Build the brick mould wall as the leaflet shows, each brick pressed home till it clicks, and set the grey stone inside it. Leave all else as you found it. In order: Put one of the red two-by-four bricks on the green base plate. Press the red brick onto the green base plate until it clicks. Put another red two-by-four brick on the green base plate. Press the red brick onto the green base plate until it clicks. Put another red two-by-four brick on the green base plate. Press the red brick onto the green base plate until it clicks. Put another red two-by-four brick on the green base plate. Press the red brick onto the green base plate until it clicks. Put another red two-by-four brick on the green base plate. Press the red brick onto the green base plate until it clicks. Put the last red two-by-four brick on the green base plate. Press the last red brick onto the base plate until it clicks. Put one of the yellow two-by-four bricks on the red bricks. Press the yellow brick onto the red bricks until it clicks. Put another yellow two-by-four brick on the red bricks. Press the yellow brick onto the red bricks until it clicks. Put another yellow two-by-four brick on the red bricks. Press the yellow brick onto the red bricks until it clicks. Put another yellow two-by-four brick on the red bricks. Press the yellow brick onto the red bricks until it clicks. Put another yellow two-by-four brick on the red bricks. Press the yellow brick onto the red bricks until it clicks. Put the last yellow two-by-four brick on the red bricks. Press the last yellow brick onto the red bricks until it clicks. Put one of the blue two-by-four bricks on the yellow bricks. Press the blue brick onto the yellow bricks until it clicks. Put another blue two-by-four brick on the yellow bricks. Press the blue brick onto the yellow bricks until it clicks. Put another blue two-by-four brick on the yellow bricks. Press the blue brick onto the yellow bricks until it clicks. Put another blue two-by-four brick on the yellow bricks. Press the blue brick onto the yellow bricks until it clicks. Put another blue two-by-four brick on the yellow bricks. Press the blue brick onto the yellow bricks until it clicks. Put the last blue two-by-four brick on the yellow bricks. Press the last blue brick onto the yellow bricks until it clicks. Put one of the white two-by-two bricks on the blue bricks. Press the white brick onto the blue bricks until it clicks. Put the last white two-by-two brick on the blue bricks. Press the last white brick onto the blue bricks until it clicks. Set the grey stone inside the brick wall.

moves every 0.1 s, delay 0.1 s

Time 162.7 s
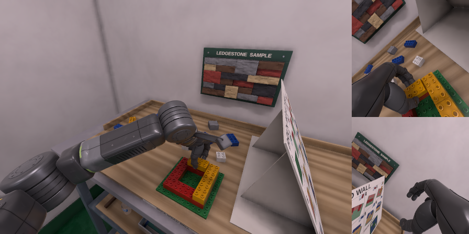C529 R596516313520585548533448579051t515514624i524579625m507580625r490540566l479539560e631535237 L518591340500600501445501417027t515475624i524433625m507434625r490458556l478458551e431567303

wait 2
Lt501492498i500503499m499504499
L499499499t499500500i500501500m500501500
L499498499t500501500i500499500m500499500
L499497499t500501500i500498500m500498500
L499491499t500502500i500498500m500498500
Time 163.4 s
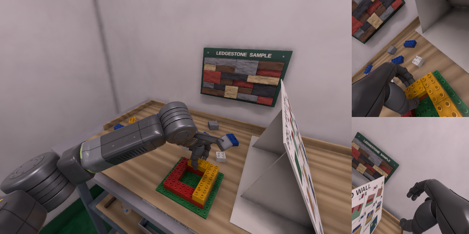C529 R596517314520585548533448579051t515514624i524579625m507580625r490540566l479539560e631535237 L519591340500600501445501417029t515477624i524432625m507433626r490458556l478458551e431567303

L499485499t500502500i500497500m500497500
L498481497497500502500t500508500i500492500m500491500r500500503l500501503
L496483494493498504500t500508500i500491500m500490500r500501504
L491489485493498504500r500503504l501502506
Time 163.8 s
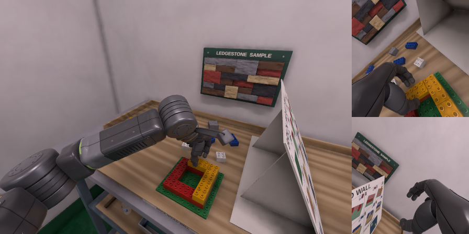C529 R596516313520585548533448579051t515514624i524579625m507580625r490540566l479539560e631535237 L518586340499600499445499417037t515480624i524428625m507428626r490458557l478459551e432564303

L485498478495498503500r500501505
L487509482r500501505l500500503
L493517492499500501500r500500504l500500502e493507498
L499522498l500500502
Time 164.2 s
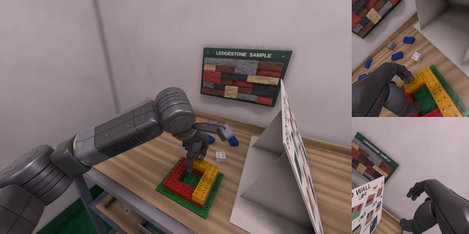C529 R596517313520585548533448579051t515514624i524579625m507580625r490540566l479539560e631535237 L514585333495600492447491415050t515486624i524421625m506421626r490460563l478460557e430563303

L499523499r500500502
L498523498i500498501l501500501
Li500497501
L498520498m500497503
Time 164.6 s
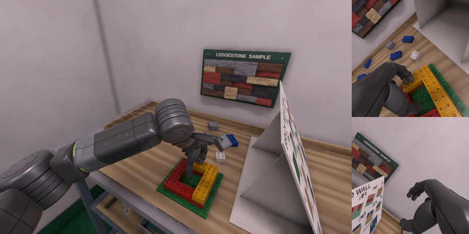C529 R596517314520585548533448578051t515514624i524579625m507580625r490540566l479539560e631536238 L514589335497600495447495415048t515486624i524423625m506422623r490460566l478461559e429566304

Li500496501
Li500495501m500496504
R504505503499498500500 L497509498m501496504
R512515507498495501500 L497489499i501494501m501495504
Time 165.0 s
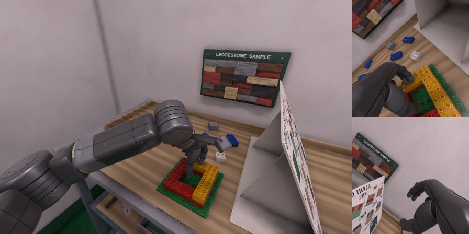C529 R596517314520585548533448579051t515514624i524579625m507580625r490540566l479539560e631536238 L515589335498600496447496415048t515486624i523423625m506422623r490460566l479461559e429566304

R522527510495490502500 L492476498496499503500i501495501m501496504
R530535511493485502500 L481470497499497500500i500498501
R532538510492481502500 L466471494502494498500i500502500m500502499
R532539510491480502500 L454469492505491497500m500503498
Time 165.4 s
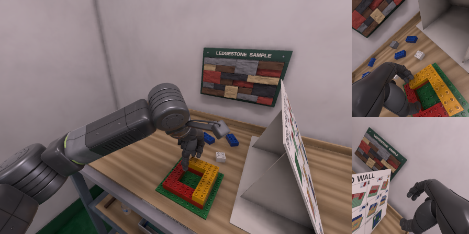C529 R605529317511589544521455587051t515514624i524579625m507580625r490540566l479539560e634544230 L509581333496600493449492414054t515486624i524417626m507417628r490460566l479461559e428561303

R531539512491479501500 L448466492507490497500i500503499e458486487
R531539513490478500500 L447466492507489497500m500501499
R531539513490478499500 L448466492508488497500
R531538513490477498500 L449466492509487497500
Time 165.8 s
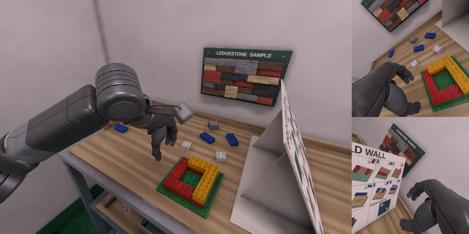C529 R618545322498595532494468595051t515514624i524579625m507580625r490540566l479539560e637553223 L490567330501600503462503407051t515486624i524421625m507421626r490460566l479461559e412556298

R530537512490477497500 L450467492509486497500
R529538512490477496500 L449467492510486498500e466487477
R528538513491478496500 L450468492510486498500e465478471
R529539513492479495500e493491531 L450468492510486499500e467479470
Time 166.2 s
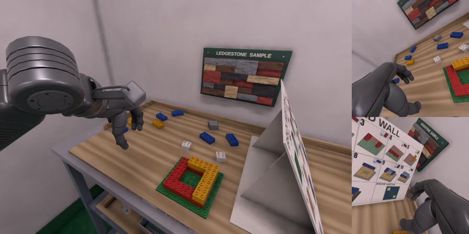C529 R630561327493598516464483592051t515514624i524579625m507580625r490540566l479539560e636552228 L470554328503598517481518403050t515486624i524421625m507421626r490460566l479461559e397552289

R531541513492480494500 L450468491510485499500e473484472
R531542512493481494500 L451469492510486500500e476489473
R527541511494483495500 L451467492510486500500e475486469
R519534507496487496500 L450467492510486501500e476488469
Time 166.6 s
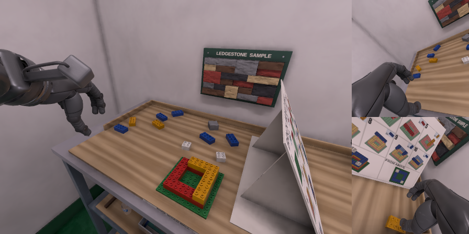C529 R643579332497600503439495579051t515514624i524579625m507580625r490540566l479539560e633550242 L450541326500595531501531405050t515486624i524421625m507421626r490460566l479461559e385545278

R511522503498493497500 L450467491510487501500e481493472
R505509500499497498500 L449467491510487501500e484497475
L450468491509488502500e487497477
R499498500500500499500 L449467492508489502500
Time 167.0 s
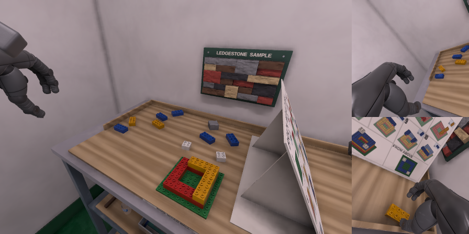C529 R647587333499600500432500573051t515514624i524579625m507580625r490540566l479539560e629550252 L430528323492590543517544412050t515486624i524421625m507421626r490460566l479461559e376542266

L453470493507491502500
L463476495505493502500
L476484497503495501500
hold
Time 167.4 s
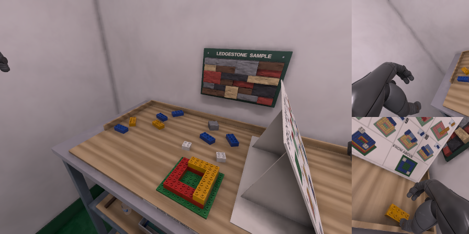C529 R647587333500600500432500573051t515514624i524579625m507580625r490540566l479539560e629550253 L413517322484586549526552418050t515486624i524421625m507421626r490460566l479461559e372542258

hold
hold
hold
L499499498
R499498499
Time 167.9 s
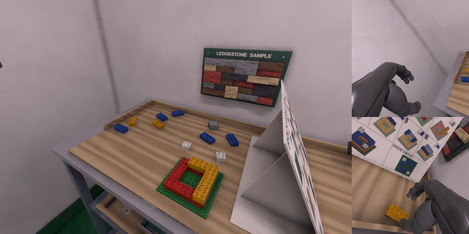C529 R647587333500600500432500573051t515514624i524579625m507580625r490540566l479539560e629550252 L411516321484585550527552419050t515486624i524421625m507421626r490460566l479461559e372542258

L499499498
hold
R500498499
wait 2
R506501491496501496500
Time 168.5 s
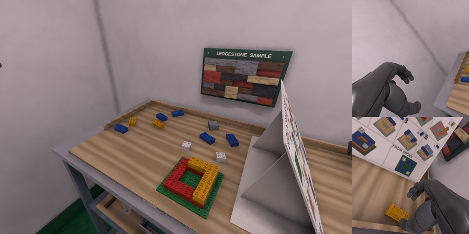C529 R648587333500600500432500573051t515514624i524579625m507580625r490540566l479539560e629550253 L411516321484585550527552419050t515486624i524421625m507421626r490460566l479461559e372542257

R514504484491502492500
R517505480490502490500
R515505482491501491500
R510507489494501494500
